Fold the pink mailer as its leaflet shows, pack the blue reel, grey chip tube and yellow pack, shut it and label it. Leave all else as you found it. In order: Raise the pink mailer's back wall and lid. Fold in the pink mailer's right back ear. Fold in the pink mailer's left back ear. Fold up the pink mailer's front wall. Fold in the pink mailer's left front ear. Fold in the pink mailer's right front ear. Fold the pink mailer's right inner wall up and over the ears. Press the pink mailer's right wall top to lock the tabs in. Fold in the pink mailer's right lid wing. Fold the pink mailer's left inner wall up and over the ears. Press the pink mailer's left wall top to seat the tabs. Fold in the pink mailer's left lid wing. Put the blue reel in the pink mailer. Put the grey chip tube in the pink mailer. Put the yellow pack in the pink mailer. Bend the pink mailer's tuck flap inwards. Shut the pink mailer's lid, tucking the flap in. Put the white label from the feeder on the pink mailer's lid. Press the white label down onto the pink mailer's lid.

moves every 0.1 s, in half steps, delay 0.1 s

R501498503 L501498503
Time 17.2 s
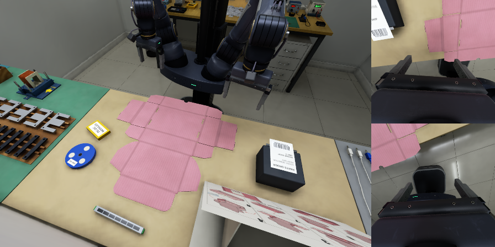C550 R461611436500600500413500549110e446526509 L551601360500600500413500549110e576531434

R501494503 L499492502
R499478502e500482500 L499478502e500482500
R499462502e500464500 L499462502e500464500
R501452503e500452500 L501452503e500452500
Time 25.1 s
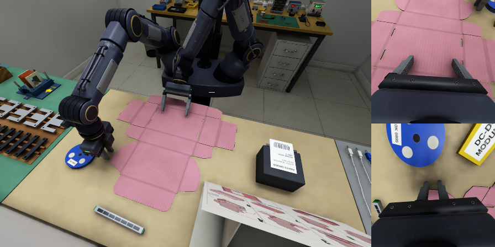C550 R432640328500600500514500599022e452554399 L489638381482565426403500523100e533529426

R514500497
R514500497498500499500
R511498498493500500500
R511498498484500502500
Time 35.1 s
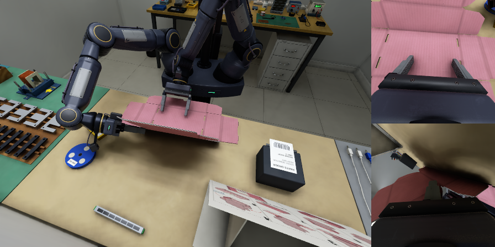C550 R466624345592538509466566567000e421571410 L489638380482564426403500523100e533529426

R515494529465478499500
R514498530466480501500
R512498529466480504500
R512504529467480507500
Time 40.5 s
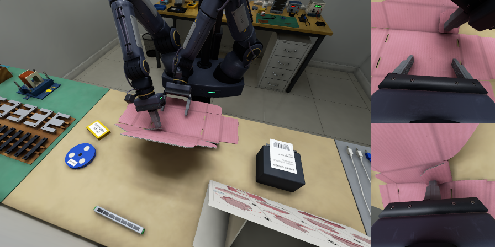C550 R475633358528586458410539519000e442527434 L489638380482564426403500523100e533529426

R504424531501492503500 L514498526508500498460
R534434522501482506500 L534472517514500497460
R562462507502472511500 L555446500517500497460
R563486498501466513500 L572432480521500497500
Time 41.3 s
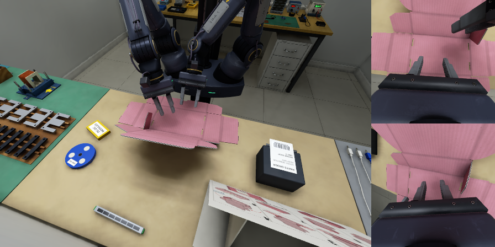C550 R486619362530590468404528491035e446522441 L507622378485579441403499522043e565516427

R505514503503462514500 L574458434526500493471
R502516504501462513500 L569470421526500493500
R502514504501464513500 L563482414525500495500
R502512504500462514500 L561488411525500495500
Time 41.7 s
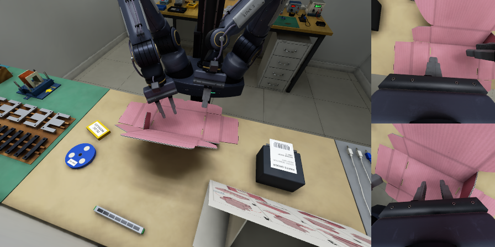C550 R487622363528593478408519466035e445524436 L522613364488589456402498522000e584516424

R502514504502462516500 L556490410525500495500
R502514504503462514500 L536500409525500495500
R502514504503464514500 L516510410524500496500
R501514503503464514500e498514475 L500514431518500498500
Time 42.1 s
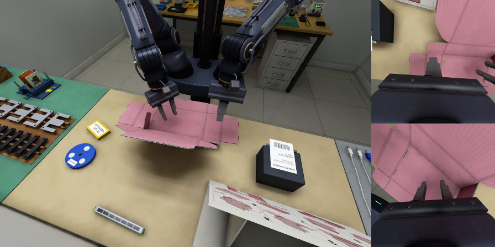C550 R488625363523596486419511443035e446526431 L533611345492596473402497520000e587522413

R502512504501464513500 L496512452511500498500
R501512506501462513500 L495506475
R501512506502462516500
R501512503502462516500
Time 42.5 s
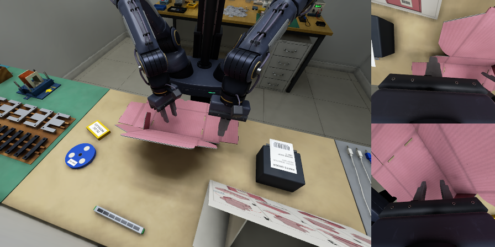C550 R488628363517598493436505423035e446529427 L532614334493598483402497520000e582529402

R501512503501464513500 L501500503500500500500
R501514503501464513500
R501514503503464514500
R502518501503464514500 L502498501
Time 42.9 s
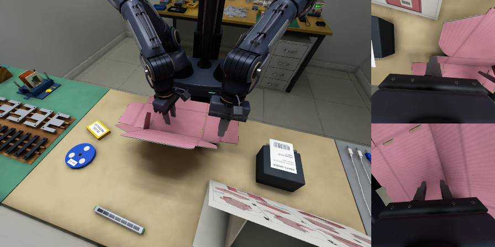C550 R488631364508600498458501409035e448531422 L532614334493598483402497520000e582529402

R502526501501466513500
R501538503500478507500
R501546503
R499546502
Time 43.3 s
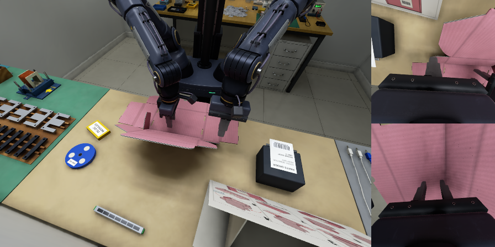C550 R488636364500600500479500402035e450534417 L532614334493598483402497520000e582529402

R499538502
R499530502
hold
hold
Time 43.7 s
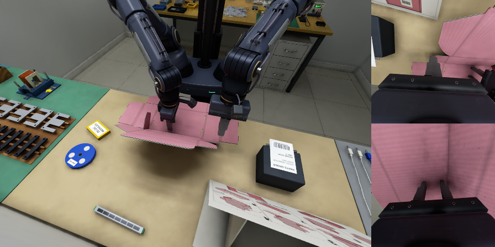C550 R488640364500600500479500402035e450535415 L532614334493598482402497521000e582529401

R499530502
hold
R499530502500500500500
L498498499
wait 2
L498498499
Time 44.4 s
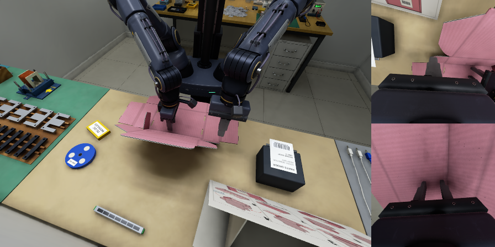C550 R488640364500600500479500402035e450536415 L532614334493598483402497520000e582529401

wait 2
L499516497
L497534493
L498556489
L495566485
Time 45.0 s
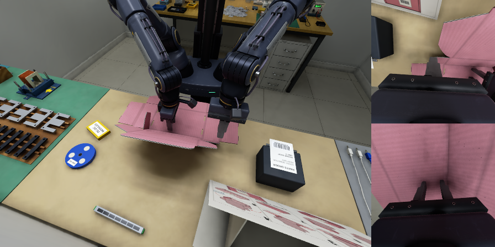C550 R488640364500600500479500402035e450536415 L532617333493598483402497520000e581531400

L496568488
L495554492
L497536508
L496516524
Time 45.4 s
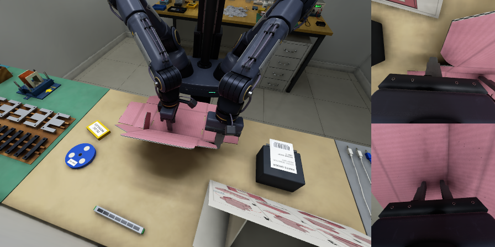C550 R488640364500600500479500402035e450536415 L531630331493598483402497521000e579535394

L492492542
L485482560501500503500
L472484572499500509500
L460494576497502515500
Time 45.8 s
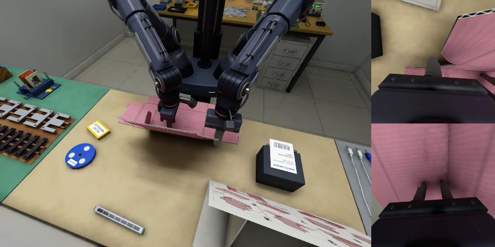C550 R488640364500600500479500402035e450535415 L531629337493598481402497520000e579532398

L460496565494500520500
L456498557490498522500
L448506540484496525500
L441512521479496525500
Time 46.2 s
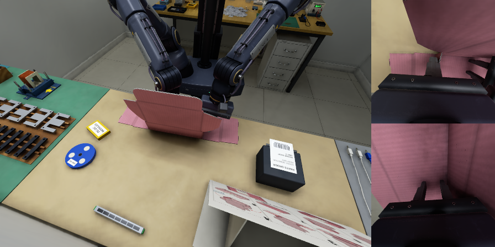C550 R488640364500600500479500402035e450536415 L523628350481595477403486520000e581526406

L441520502483496522500
L447524489490498515500
L459526478495498508500
L472520477
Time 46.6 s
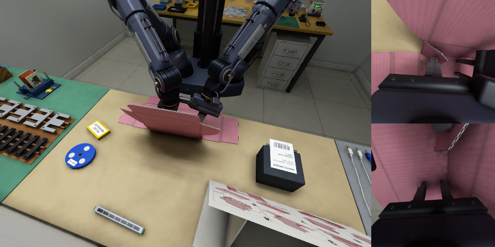C550 R488640364500600500479500402035e450536415 L512631352468588466406474520000e574525407

L491498492497500501500
L507472507e525488514
L521440523
L529422536502500501522
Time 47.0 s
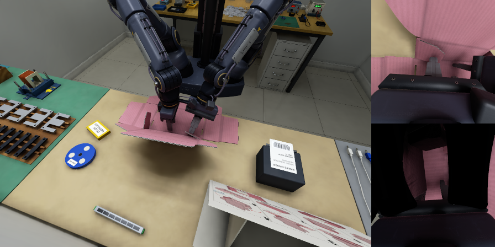C550 R488640364500600500479500402035e450536415 L509632351467587464406473520000e572526406

L518426560508498495500
L503442583512496489500
L480470599517496485500
L466494607521496483500
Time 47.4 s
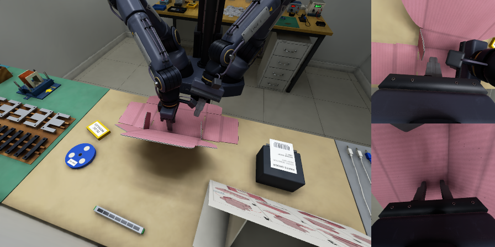C550 R488640364500600500479500402035e450536415 L512617362470590467405475518000e582519418

L458506609524494482500
L458508609524494482500
L457508613525496480500
L458508611525496480500
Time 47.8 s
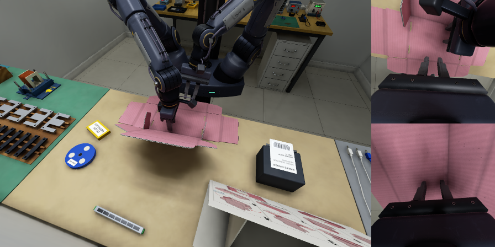C550 R488640364500600500479500402035e450536415 L505617384483596480402485511022e575517422

L458510609524494482500
L458518604521494483500
L471546577516496487500
L484572547510498492500
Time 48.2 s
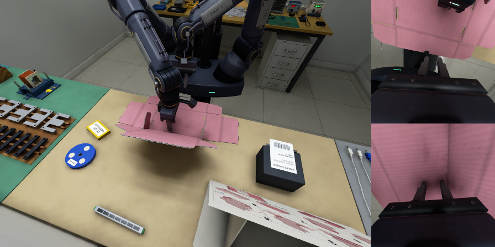C550 R488640364500600500479500402035e450536415 L497619407496600495400497506022e563518423

L495574518507500497500
L499554504
L499528497
hold
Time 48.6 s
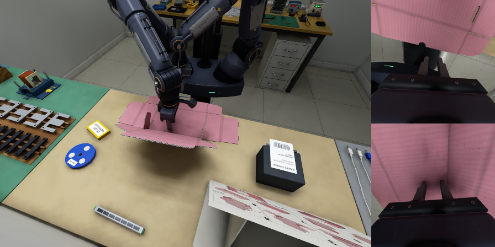C550 R488640364500600500479500402035e450536415 L494632413501600500400500505022e553522420

L501502498
hold
L501502498
L500514500
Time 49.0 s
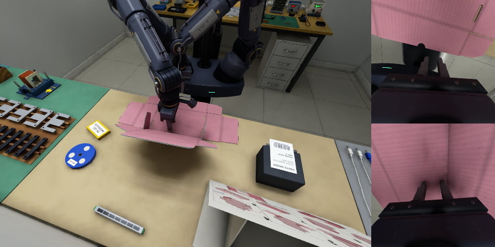C550 R488640364500600500479500402035e450536415 L494633413500600500400500505022e552523419

L500528500
L501536498
L502534497
L500522493
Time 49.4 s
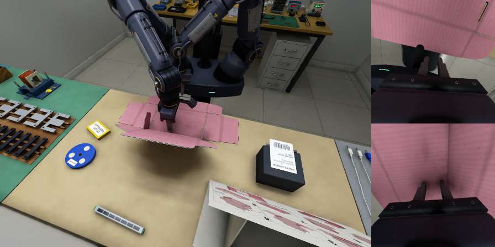C550 R488640364500600500479500402035e450536415 L494638413500600500400500505022e549524418

L498508489
L497500486e502506489
L499500490e505504489
L500498493500500507500
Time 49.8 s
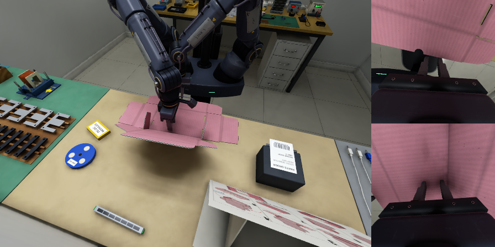C550 R488640364500600500479500402035e450536415 L494641411500600500400500505022e548526416

L500496493499500516500
L500496493499498521500
L499496490500500519500
L499496490501508513500
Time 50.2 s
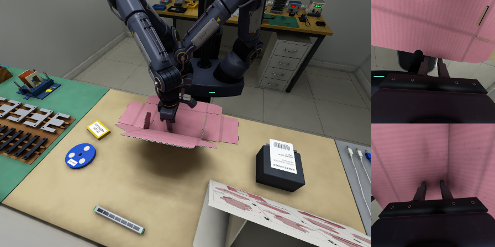C550 R488640364500600500479500402035e450536415 L494640411492600501400492505022e552525415

L499496487500516507500
L500498486498520503500
L500498486497520501500
L502498487497526501500
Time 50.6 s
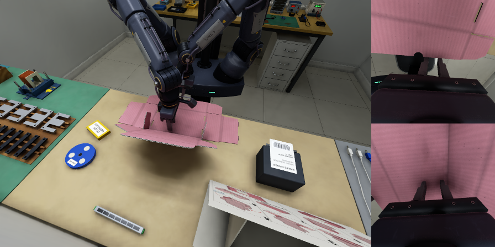C550 R488640364500600500479500402035e450536415 L494640411486599503402486515022e555525412

L500498488494528501500
L499498487482518505500
L499496487467504510500
L497494486461496513500
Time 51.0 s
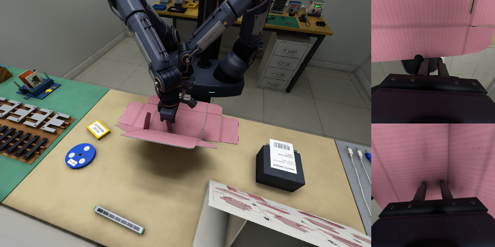C550 R488640364500600499479499402035e450536415 L495640410486599502406486531022e556526411

L496494488461496513500
L496494488460494510500
L496494488462494506500
L498494489473494504500
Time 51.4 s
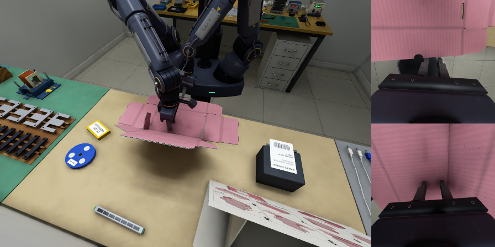C550 R488640363500600499480499402034e450536415 L494640410479595476406487532022e549519431

hold
hold
hold
L498498489498492492500
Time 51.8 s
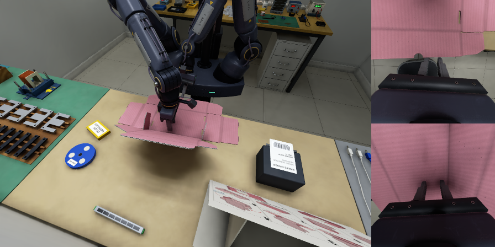C550 R488640363500600499480499402034e450536415 L494639409478591466405489530022e544519443

L499496487497484483500
L496486481498484482500
L496476473499490487500
L493468460499494494500
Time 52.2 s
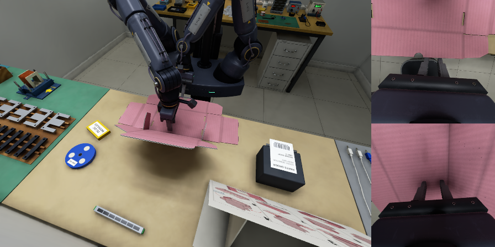C550 R488640363500600499480499402034e450536415 L494639409489593464403498523022e543520441

L491468451
L489470443
L489474443496500502500
L489476436492502502500e509504475
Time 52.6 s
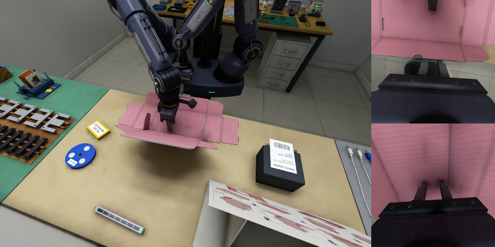C550 R488640363500600499480499402033e450536415 L493632402493593464402500520022e546519436

L487480429489502502500
L486498426486500503500
L486516426483500503500
L489526440483500503500
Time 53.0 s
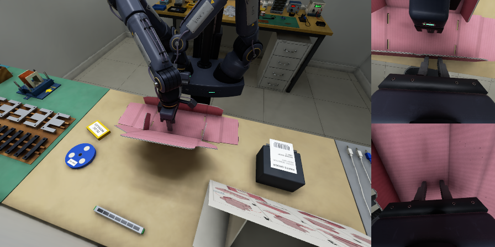C550 R488640363500600499480499402033e450536415 L490629389492591459402500520022e546520431

L494524458488500504478
L510508485497500505500
L529496500506500506500
L557488516512500508500
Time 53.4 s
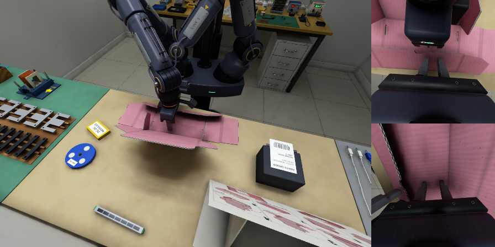C550 R488640363500600499480499402033e450536414 L489632383489587453402499521021e541522432

L576482533518500509500
L594490540517500506500
L600502537515500503500
L603514529512502500500
